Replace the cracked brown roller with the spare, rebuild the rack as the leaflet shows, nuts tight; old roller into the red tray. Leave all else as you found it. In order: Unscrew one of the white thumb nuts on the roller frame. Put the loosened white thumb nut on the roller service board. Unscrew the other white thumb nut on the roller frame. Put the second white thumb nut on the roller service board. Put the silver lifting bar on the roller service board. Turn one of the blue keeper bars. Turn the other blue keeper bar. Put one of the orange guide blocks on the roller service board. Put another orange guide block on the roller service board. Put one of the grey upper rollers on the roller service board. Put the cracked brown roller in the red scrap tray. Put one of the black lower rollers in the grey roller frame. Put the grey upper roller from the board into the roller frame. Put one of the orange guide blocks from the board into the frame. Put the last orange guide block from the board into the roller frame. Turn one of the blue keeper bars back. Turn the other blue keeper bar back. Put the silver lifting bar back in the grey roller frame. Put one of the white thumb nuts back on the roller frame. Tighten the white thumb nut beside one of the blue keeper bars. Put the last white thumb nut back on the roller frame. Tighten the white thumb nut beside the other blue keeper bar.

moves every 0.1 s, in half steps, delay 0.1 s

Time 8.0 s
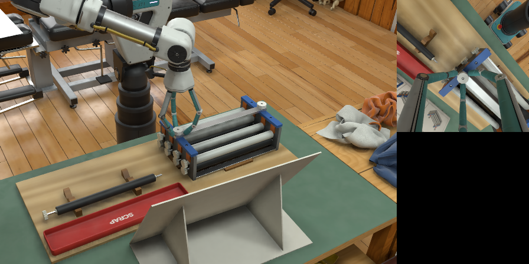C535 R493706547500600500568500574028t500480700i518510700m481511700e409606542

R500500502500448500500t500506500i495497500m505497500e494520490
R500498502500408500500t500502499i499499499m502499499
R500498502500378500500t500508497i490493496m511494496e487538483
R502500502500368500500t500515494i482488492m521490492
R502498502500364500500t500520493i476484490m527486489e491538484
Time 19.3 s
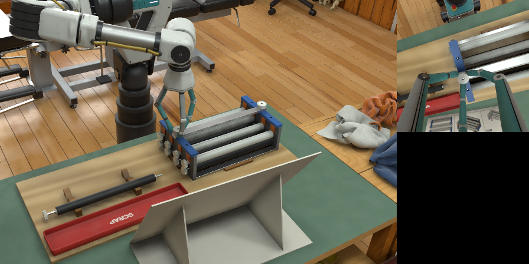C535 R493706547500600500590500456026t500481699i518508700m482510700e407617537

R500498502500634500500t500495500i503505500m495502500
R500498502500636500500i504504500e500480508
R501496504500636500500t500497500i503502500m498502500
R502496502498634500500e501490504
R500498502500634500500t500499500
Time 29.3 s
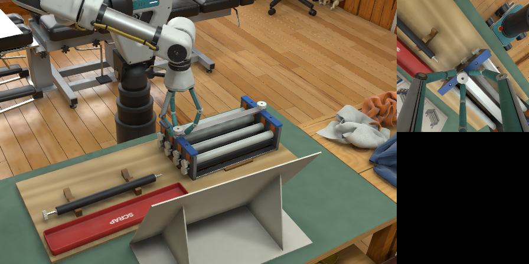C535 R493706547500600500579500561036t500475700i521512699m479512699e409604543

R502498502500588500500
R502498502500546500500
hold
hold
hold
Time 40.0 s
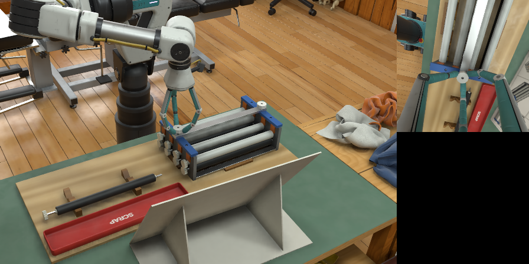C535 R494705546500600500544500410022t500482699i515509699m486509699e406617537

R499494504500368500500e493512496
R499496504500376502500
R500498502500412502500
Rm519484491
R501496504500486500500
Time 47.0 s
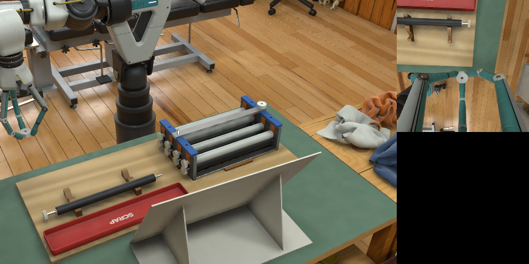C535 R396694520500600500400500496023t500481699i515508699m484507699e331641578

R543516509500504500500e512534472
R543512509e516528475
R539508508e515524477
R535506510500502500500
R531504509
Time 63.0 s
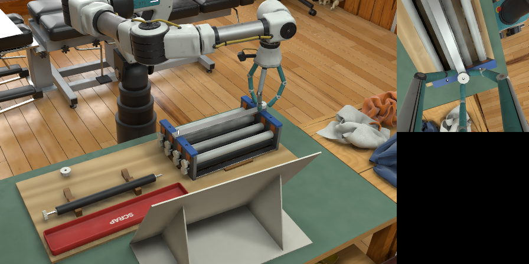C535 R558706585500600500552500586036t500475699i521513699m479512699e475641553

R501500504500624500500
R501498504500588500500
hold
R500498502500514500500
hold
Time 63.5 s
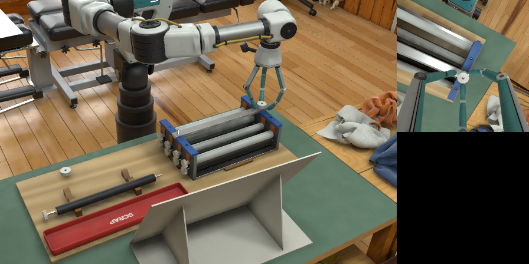C535 R558706585500600500590500543036t500475699i521513699m479512699e475640553

hold
R501498504500496500500t500502500i498499500m502499500
R501498504500486500500t500504500i496497500m504498500
R501498504500450500500
R499498504500412500500t500504500i496497500m504498500
R499498504500382500500t500504500i496498500m504498500
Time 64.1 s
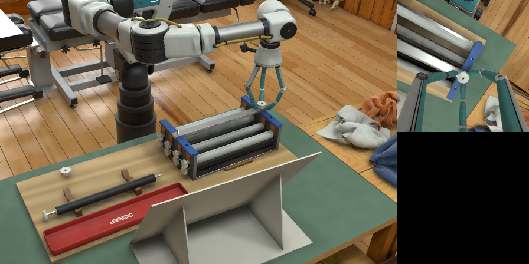C535 R558706585500600500582500557029t500479699i518511699m482510699e475641553

R500498502500372500500i501500500
R502498502500370500500i497498499m504498499
R502498502500370500500t500509497i487492495m513493495
R501498504498370500500t500513495i482489493m518491493
R501498504498370500500
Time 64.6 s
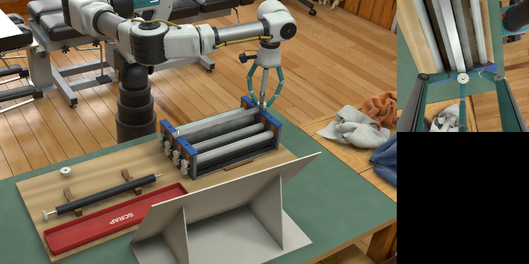C535 R558706585500600500502500600024t500481699i516509699m484508699e475641553

R501498504498370500500t500512496i484490494
R499496504500368500500
R499496504500368500500
R499498504500370500500t500513496i483490494m518492494
R499498504500370500500t500515495i481489492m521490492
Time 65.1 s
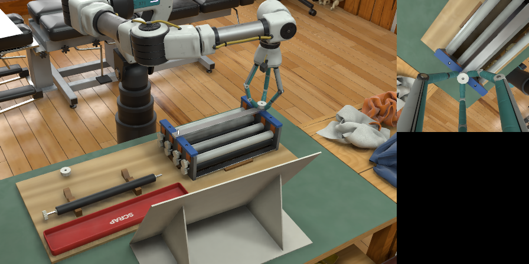C535 R558706585500600500418500557023t500482698i515509699m484508699e475642553

R499498504498370500500t500517494i479488491m523489491
R499496504498368500500t500518494i477487491m524489490
R499496504498368500500
R500496502500370500500
R500498502500370500500
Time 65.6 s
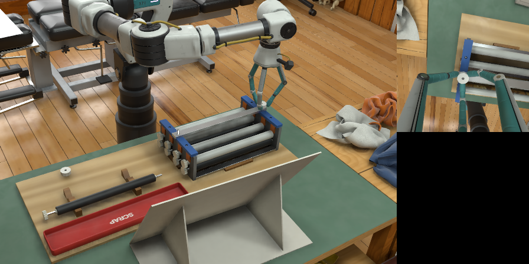C535 R558706585500600500407500464023t500482698i515509699m484508699e475642553

R500498502500370500500t500514495i481489492m521490492
R500496502500370500500t500511497i485492495m517492494
R500496502500370500500
R500498502500370500500
R500498502500368500500
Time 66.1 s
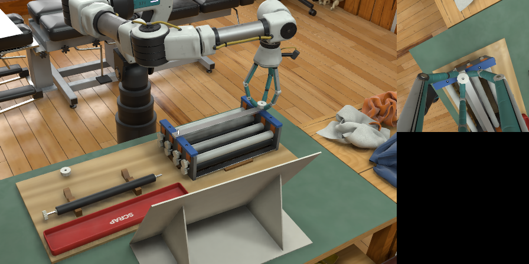C535 R558706585500600500477500403023t500482699i515509699m484508699e475642553

R500498502498368500500
R500498502498370500500
R500498502500370500500
R500498502500370500500
R500498502500368502500
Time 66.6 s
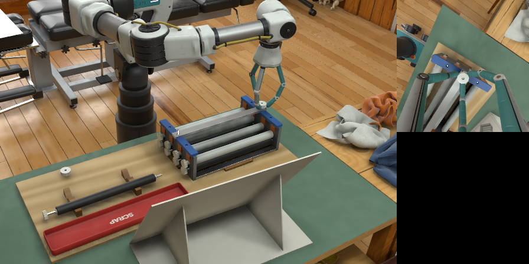C535 R558706585501600500561500420023t500482699i515509699m484508699e475642553

R502498502500370500500
R502498502500376500500i484491494m518494494
R502498502500412500500
Rt500513496i483490494m519493494
Rt500512496i484491494m517493494
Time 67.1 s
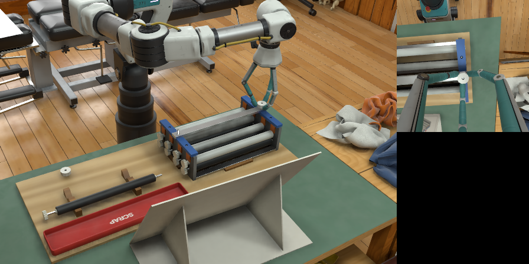C535 R558706585500600500600500499023t500482699i516509699m484509699e475643553

hold
hold
R502498502500504500500t500506498i492496497m509496497
R502498502500512500500t500500501i500500501m500500501
R502498502500548500500t500499500i501500500m499500500
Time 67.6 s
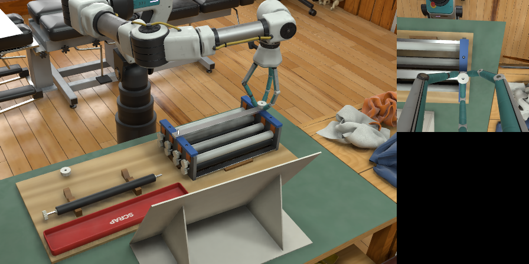C535 R558706585500600500600500504024t500481699i516509699m484509699e475643553

R502498502500588500500t500499500i501501500m499501500
R500498502500618500500t500498499i501502499m498501499
R500498502500628500500t500497500i501502500m498501500
R500498502500630500500i502502500m497501500
R499498504500630500500i503502500
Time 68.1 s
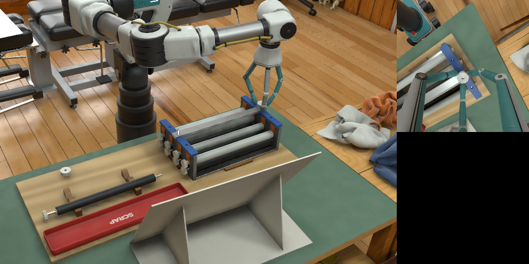C535 R558706585500600500573500431031t500477699i519511699m481511699e475642553

R501498504500630500500t500499500m498501500
R499498504500630500500t500498500m499501500e502508500
R500498502500630500500
R500500502500630500500
R502498502500632500500
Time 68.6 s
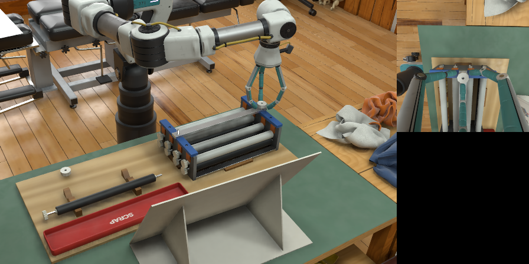C535 R558706585500600500484500401036t500475699i521512699m479512699e475643553

R502498502500632500500
R502498502500630500500
R500498502500630500500
R500498502500630500500
R499498504500630500500
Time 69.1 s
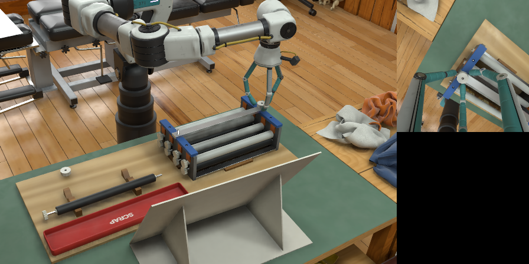C535 R558706585500600500409500459036t500475699i521512699m479512699e475642553

R501500504500630500500
R501500504500630500500
R502498502500630500500
R500498502500630500500
R500498502500632500500
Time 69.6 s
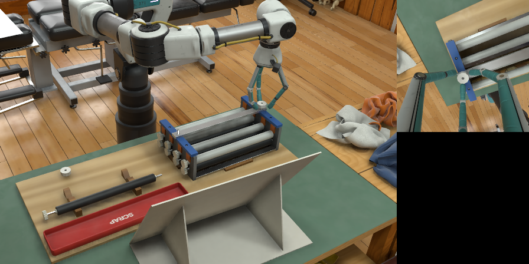C535 R558706585501600500415501552036t500475699i521512699m479512699e475642553

R500498502500632500500
R502498502500630500500
R502498502500630500500
R501498504500630500500
R499498504500630500500
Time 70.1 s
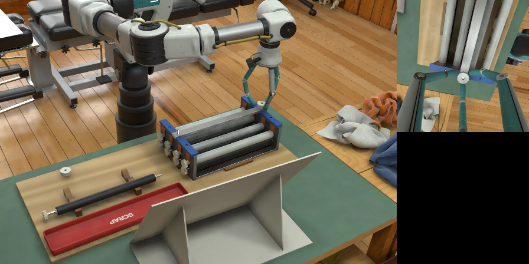C535 R558706585501600500496500600036t500475699i521512699m479512699e475641553

R499498504500630500500
R500498502502630500500
R502498502502632500500
R502498502500624500500
R502498502500588500500
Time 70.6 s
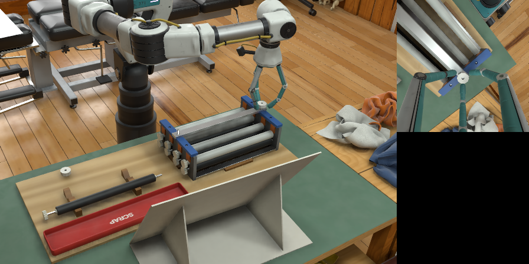C535 R558706585500600500580500560036t500475699i521512699m479512699e475640553

hold
R500500502
hold
hold
R499498504500496502500t500501500i498499500m502499500
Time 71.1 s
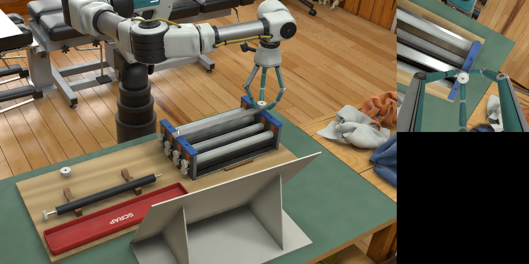C535 R558706585500600500590500543036t500475699i521512699m479512699e475640553

R499498504500488502500t500503500i496498500m504498500
R501498504500452502500
R501498504500412500500t500503500i496498500m504498500
R502498502500382500500t500503500i496498500m504498500
R500498502500372500500t500503500i496497500m504498500
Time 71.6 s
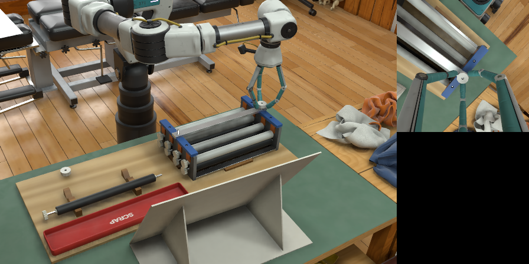C535 R558706585500600500564500577027t500479699i516510699m483509699e475641554

R500498502500370500500t500499501i500499500m501500500
R499500504500370500500t500505499i492494497m510496497
R499500504500370500500t500513496i483489493m519491493
R500498502500370500500t500518493i476485489m526488489
R500498502500368500500
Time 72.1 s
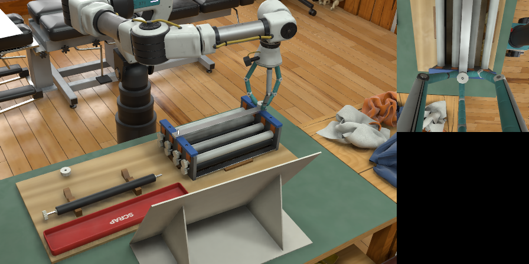C535 R558706585500600500473500596023t500482698i514510699m483506699e475641554

R500498502500368500500i478485490m525490490
R500496502500368500500t500515495
R500496502500370500500m525491490
R500496502500370500500
R500496502500370500500
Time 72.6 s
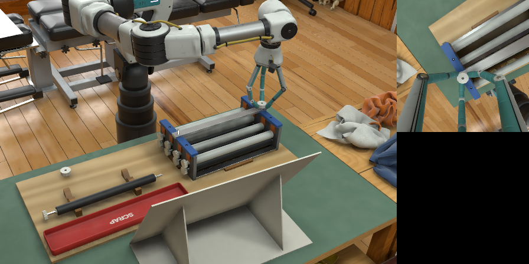C535 R558706585499600500405499531022t500482698i514510699m483506699e475642554

R500496502500370500500
R500496502500370500500
R500496502500370498500i478484490m526492490
R499496504500368498500
R500496502500368500500
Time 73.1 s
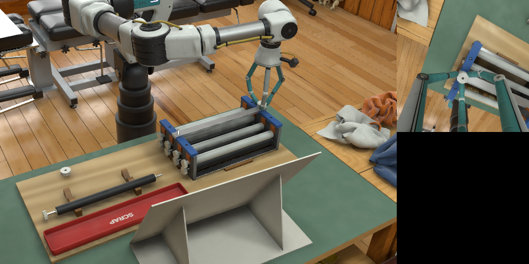C535 R558706585500600500421500439022t500482698i515510699m484506699e475642554

R502496502500368500500t500509498i485489494m519496494
R502496502500370500500m518496494
R502498502502370500500
R501498504502370500500t500512496i482487492m521494492
R501498504500370500500t500510497i484489494m518495494
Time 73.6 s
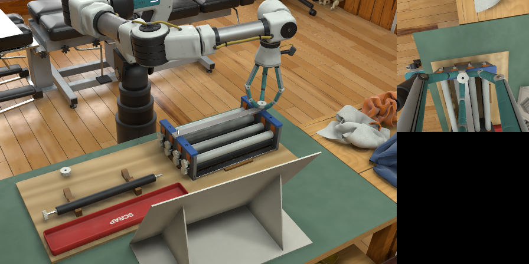C535 R558706585500600500507500400023t500482698i515509699m484507699e475642554

R501498504500370500500
R499496504500370500500t500511496i481488492m521494492
R501498504500368500500t500513496i479486491m523492492
R501498504500368500500t500509497i484489493m519495494
R501498504500368502500
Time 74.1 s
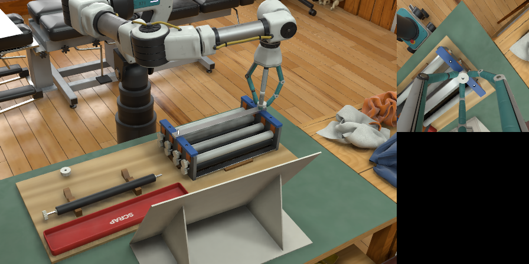C535 R558706585500600500586500450023t500482698i515510699m484507699e475642553

R501498504500376502500t500511497i481487492m521494493
R499498504500414502500t500513496i479486491m524492491
R499496504500456500500t500515495i477485490m526491490
R499498504500486500500
hold
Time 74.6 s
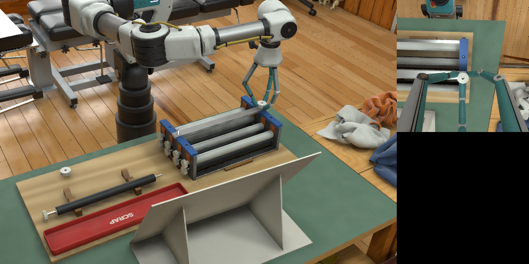C535 R558706585500600500600500505022t500482698i515510699m484507699e475642554

hold
R499496504500504500500t500511497i482488493m520493493
R499496504500514500500t500504499i494496498m507498498
R499498504500550500500t500499500i501500500m499500500
R501498504500588502500t500499500i501501500m499500500
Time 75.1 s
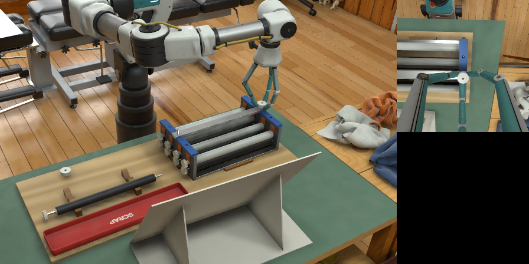C535 R558706585500600500600500497025t500481698i516510699m483508699e475643553

R501498504500618502500t500498500i501501500m499500500
R502498502500628500500t500498500i501501500m498500500
R500498502500630500500t500497500i502502500m498501500
R498498502498630500500t500499500
R500498502498630500500i502501500m499501500e500508500
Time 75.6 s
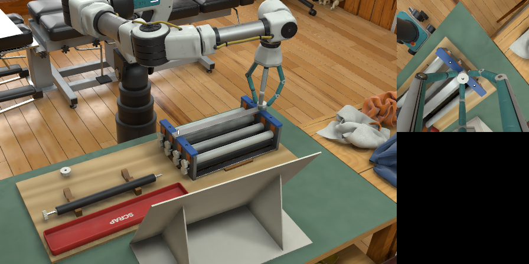C535 R558706585500600500566500425031t500478698i518512699m480509699e475642554

R502498502498630500500t500499500i502500500m498502500
R502498502500632500500t500498501i502500500
R500498502500632500500i502500500m499502500
R500500502500630500500t500498501
R500500502498630500500
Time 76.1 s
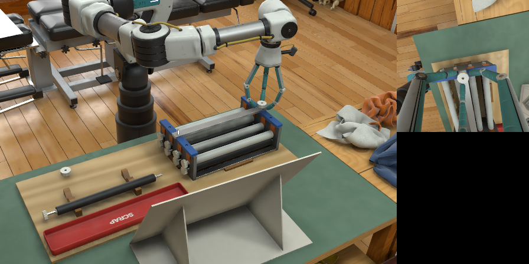C535 R558706585499600500474500404036t500476699i521512699m478512699e475643554

R500498502498630500500
R501498504498630500500
R501498504498630500500
R502498502500630500500
R500498502500632500500
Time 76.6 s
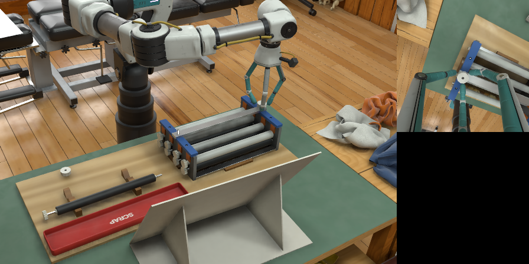C535 R558706585500600500403500477037t500475700i521513699m478512700e475642554

R500498502500632500500
R499498504498630500500
R501498504498630500500
R501498504498630500500
R502498502500630500500
